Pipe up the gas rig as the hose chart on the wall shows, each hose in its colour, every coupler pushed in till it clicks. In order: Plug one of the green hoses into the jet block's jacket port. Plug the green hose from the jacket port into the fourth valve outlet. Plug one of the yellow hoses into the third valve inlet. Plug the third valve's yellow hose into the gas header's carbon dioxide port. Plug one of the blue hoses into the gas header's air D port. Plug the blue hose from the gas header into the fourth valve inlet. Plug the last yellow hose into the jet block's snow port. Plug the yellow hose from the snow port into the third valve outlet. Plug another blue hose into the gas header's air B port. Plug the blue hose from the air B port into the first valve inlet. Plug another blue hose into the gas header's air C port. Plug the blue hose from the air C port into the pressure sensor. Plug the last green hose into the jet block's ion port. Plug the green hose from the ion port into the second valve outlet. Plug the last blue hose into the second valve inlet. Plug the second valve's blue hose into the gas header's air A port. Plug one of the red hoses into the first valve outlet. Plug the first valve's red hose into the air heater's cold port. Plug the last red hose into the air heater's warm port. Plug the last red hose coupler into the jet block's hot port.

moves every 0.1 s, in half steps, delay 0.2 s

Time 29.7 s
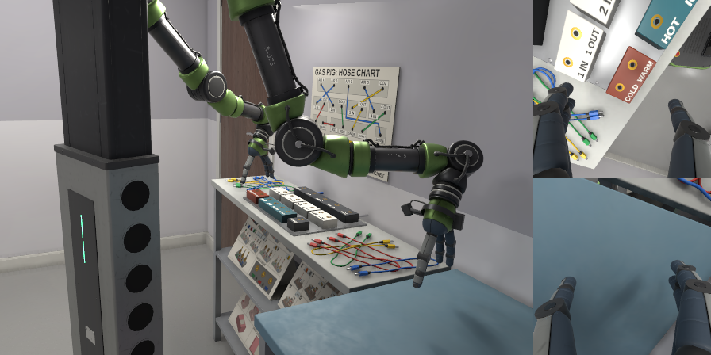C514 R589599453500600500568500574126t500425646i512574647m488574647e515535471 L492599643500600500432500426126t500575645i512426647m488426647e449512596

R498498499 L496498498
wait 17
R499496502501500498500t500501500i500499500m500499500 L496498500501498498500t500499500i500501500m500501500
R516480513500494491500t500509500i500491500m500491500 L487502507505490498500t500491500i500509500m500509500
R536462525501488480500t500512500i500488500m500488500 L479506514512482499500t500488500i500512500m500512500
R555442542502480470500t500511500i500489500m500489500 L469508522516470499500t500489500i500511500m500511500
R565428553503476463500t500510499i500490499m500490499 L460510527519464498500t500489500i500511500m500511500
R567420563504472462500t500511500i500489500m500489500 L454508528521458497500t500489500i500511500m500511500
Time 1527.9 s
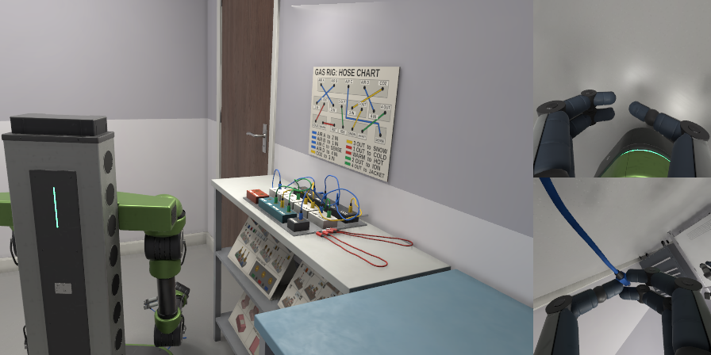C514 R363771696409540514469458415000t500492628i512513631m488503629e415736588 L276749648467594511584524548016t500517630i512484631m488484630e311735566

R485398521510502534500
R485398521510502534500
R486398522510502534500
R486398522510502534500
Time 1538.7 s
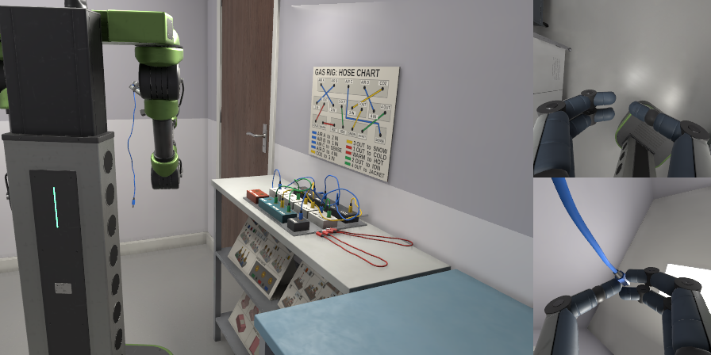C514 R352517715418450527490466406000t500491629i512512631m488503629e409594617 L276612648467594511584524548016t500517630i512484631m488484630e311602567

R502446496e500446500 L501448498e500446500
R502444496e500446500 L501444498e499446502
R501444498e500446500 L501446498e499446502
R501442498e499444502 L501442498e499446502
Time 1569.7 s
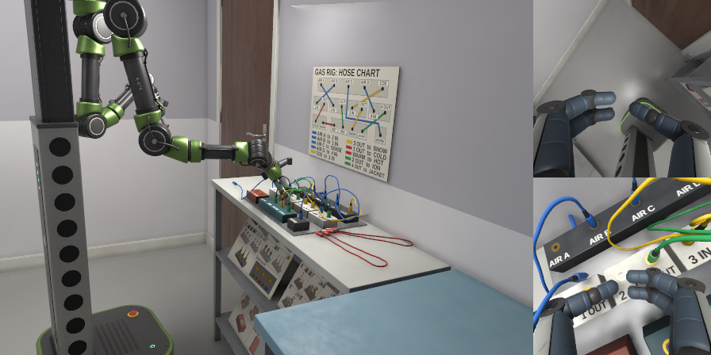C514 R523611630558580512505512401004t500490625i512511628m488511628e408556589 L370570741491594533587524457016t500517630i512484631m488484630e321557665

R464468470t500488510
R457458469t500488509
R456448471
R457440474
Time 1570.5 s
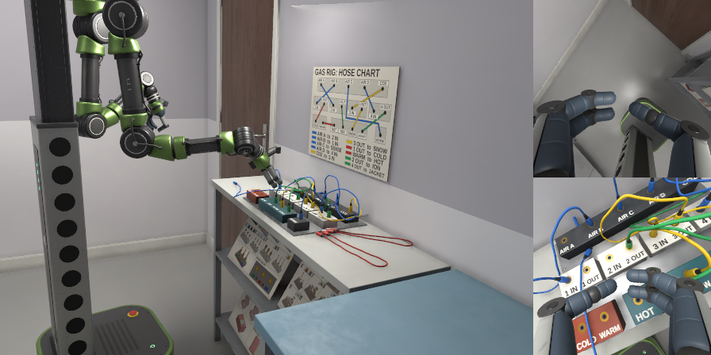C514 R511597621559580513505512401012t500485630i512514631m488514631e393558586 L369570741491594533587524457016t500517630i512484631m488484630e321557665

R491478495
hold
hold
hold
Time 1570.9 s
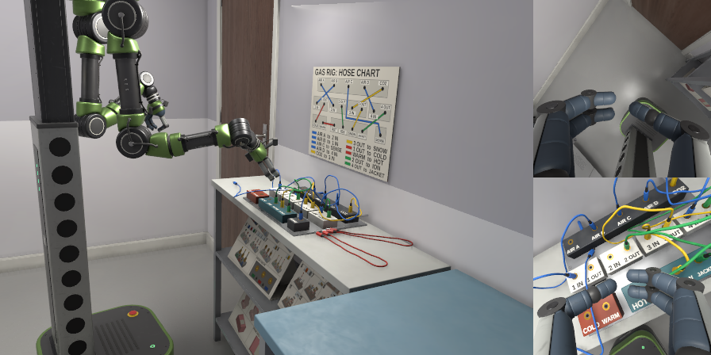C514 R509592620559580513505512401012t500485630i512514631m488514631e392558585 L369570741491594533587524457016t500517630i512484631m488484630e321557665

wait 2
R493480505495494493500t500498500i500502500m500502500
R487464512486486484500
R480454521476476472500
R475458528472468463500
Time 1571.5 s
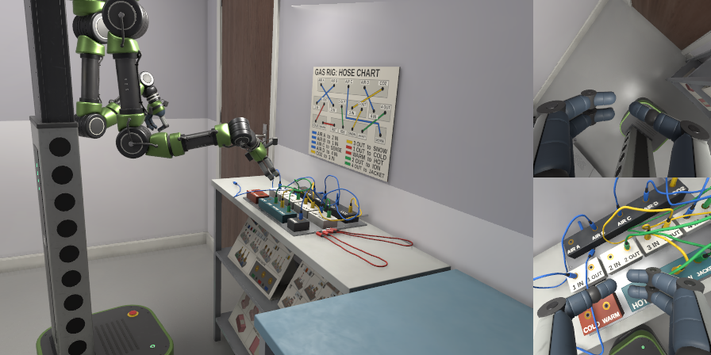C514 R509591620559580513506511401012t500485630i512514631m488514631e392558585 L369570741491594533587524457016t500517630i512484631m488484630e321557665

R469468534467464459500
R469474534466460456500
R468480536466460456500
R469482534466458456500
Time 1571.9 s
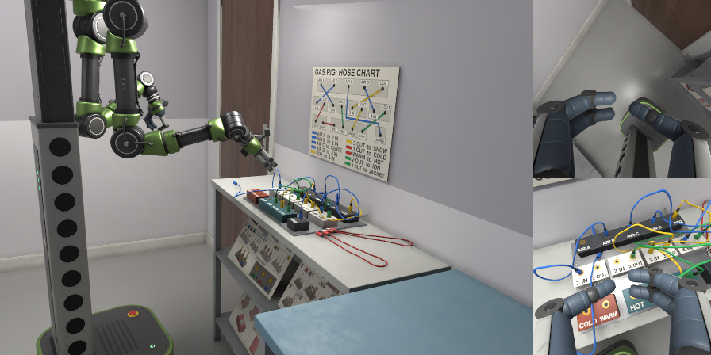C514 R506584624571570512522494403015t500483630i512516631m488516631e386558584 L369570741491594533587524457016t500517630i512484631m488484630e321557665

R470486532466458456500
R470488532466458456500
R472490533466458456500
R470492532468458457500
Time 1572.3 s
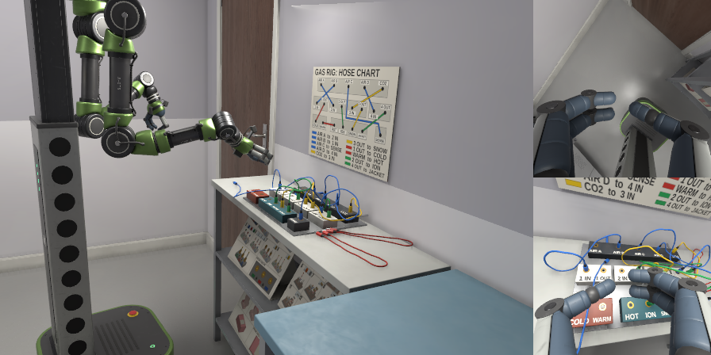C514 R501581630583553518539468413015t500483630i512516631m488516631e379557582 L369570741491594533587524457016t500517630i512484631m488484630e321557665

R472492533467456459500
R470494532467456459500
R472494533467456459500
R472496533469456460500
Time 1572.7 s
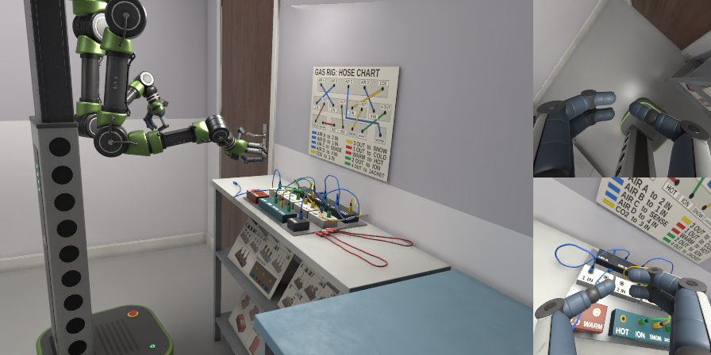C514 R497579636588536530547443432015t500483630i512516631m488516631e374556580 L369570741491594533587524457016t500517630i512484631m488484630e321557665

R474498534469454460500
R476498535469454460500
R476500535469454460500
R476502535469454460500
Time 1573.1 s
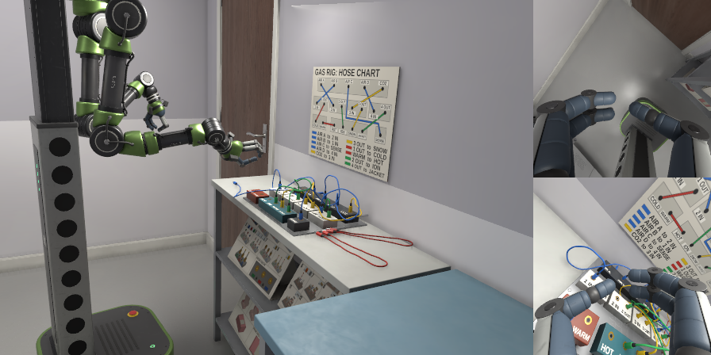C514 R493578642585523547545422457015t500483630i512516631m488516631e372556579 L369570741491594533587524457016t500517630i512484631m488484630e321557665

R475504536469452460500
R476504537471452460500
R476506539471452460500
R477508540471452460500
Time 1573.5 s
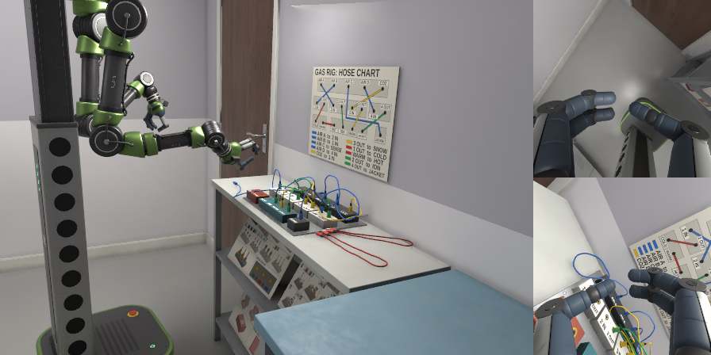C514 R488578649573513567531406485015t500483630i512516631m488516631e372556579 L369570741491594533587524457016t500517630i512484631m488484630e321557665

R477510540471450460500
R478512543471450460500
R478514543470450462500
R479514545470450462500
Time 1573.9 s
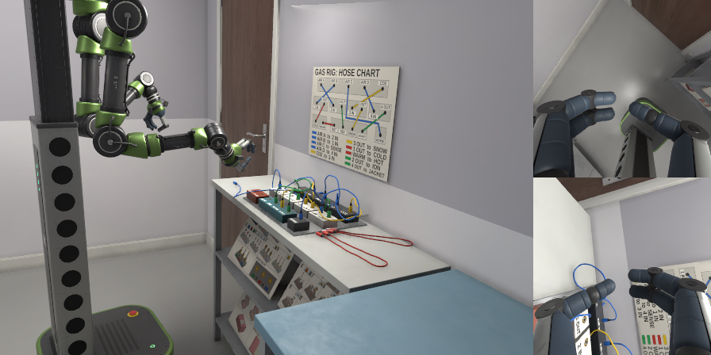C514 R484580656555511583510401507015t500483630i512516631m488516631e376556580 L369570741491594533587524457016t500517630i512484631m488484630e321557665

R479516545472450463500
R478518547473450461500
R477522549473450461500
R478522552472450463500
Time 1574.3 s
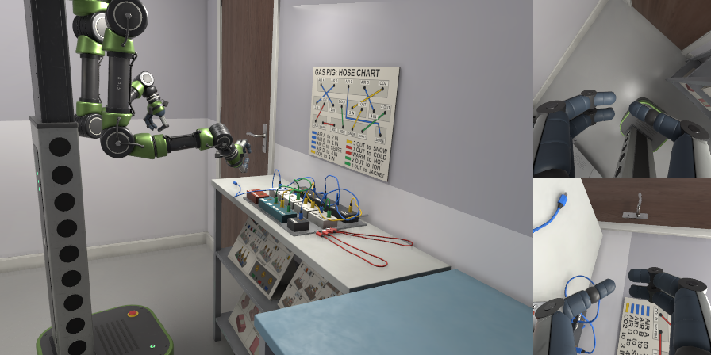C514 R481582663535516592487403521015t500483630i512516631m488516631e380557581 L369570741491594533587524457016t500517630i512484631m488484630e321557665

R480526553472450463500
R479528554472450463500
R479532554472450463500
R478532556472450463500
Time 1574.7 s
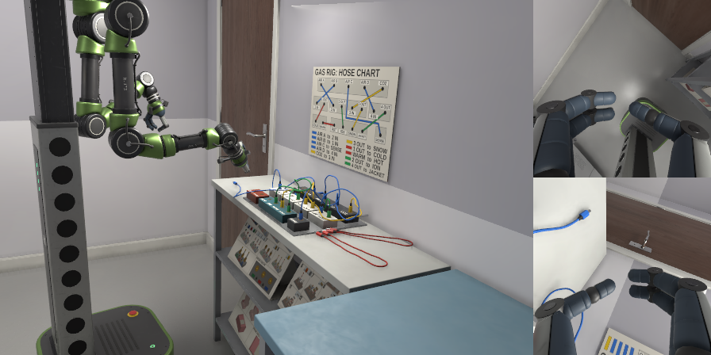C514 R477587673510527596457415529015t500483630i512516631m488516631e388558584 L369570741491594533587524457016t500517630i512484631m488484630e321557665

R480532557472450463500
R480536557472448463500
R478538556472448463500
R478540556473448464500
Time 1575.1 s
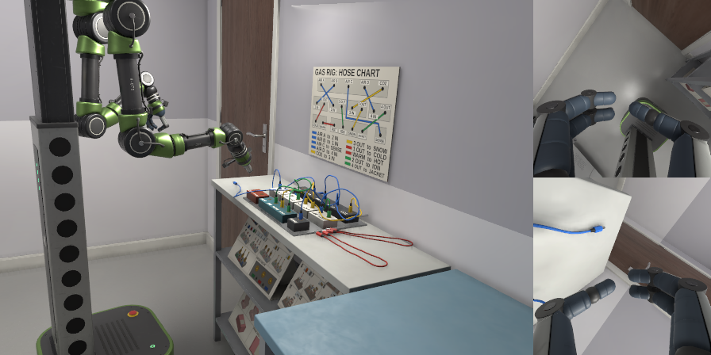C514 R473592681492540591435429526015t500483630i512516631m488516631e394558588 L369570741491594533587524457016t500517630i512484631m488484630e321557665

R479544554473448464500
R479548554473448464500
R481554551473448464500
R483560547473450464500
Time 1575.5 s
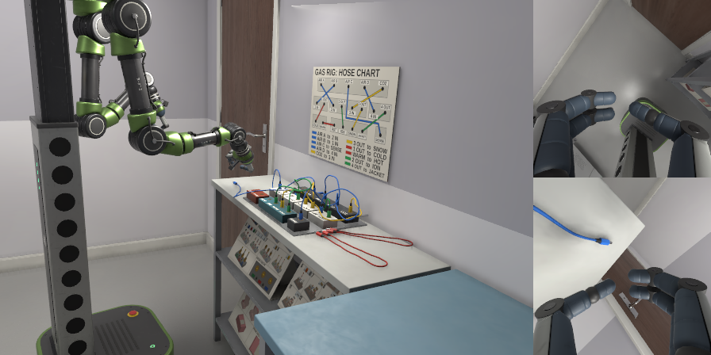C514 R470599690476557579416447513015t500483630i512516631m488516631e401557594 L369570741491594533587524457016t500517630i512484631m488484630e321557665

R486560536478458469500
R490554524483466476500
R494536512489480486500
R496518503495490493500
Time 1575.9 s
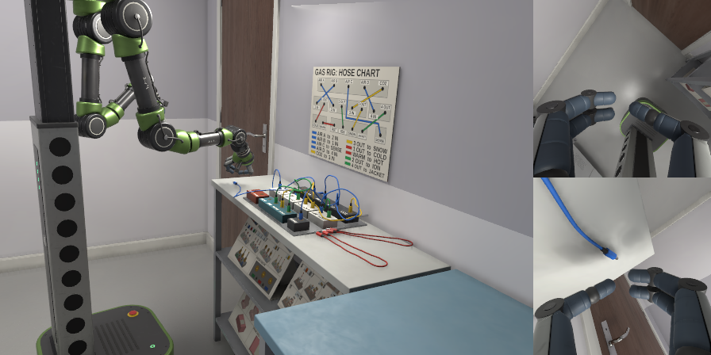C514 R467611698469574559406467492015t500483630i512516631m488516631e407554603 L369570741491594533587524457016t500517630i512484631m488484630e321557665

R498506499
hold
hold
hold
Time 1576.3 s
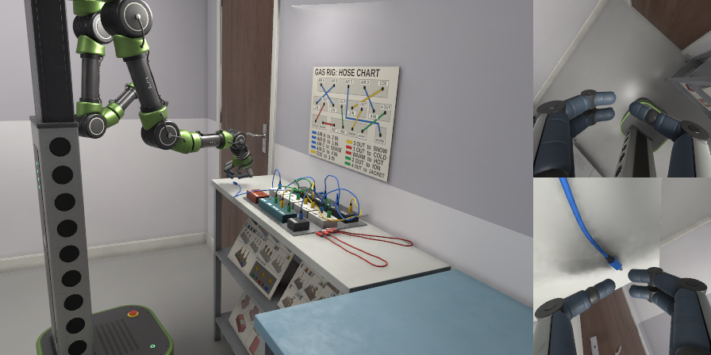C514 R466614699469578555405471487015t500483630i512516631m488516631e408554604 L369570741491594533587524457016t500517630i512484631m488484630e321557665

R498508499
R498518499
R498524499
R498526499
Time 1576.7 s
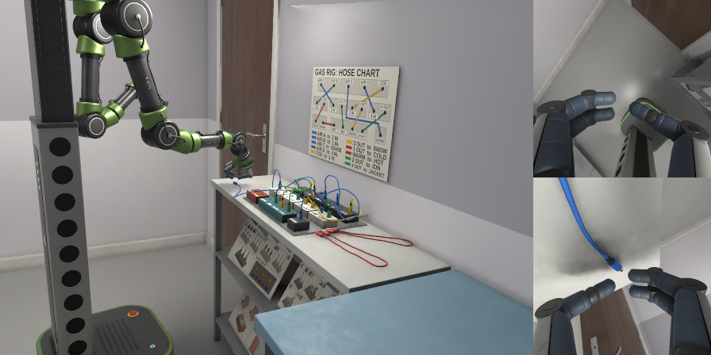C514 R466615699469578555405471487015t500483630i512516631m488516631e408554604 L369570741491594533587524457016t500517630i512484631m488484630e321557665

R498522499501502498500
R498518499
R499510497
R499506497
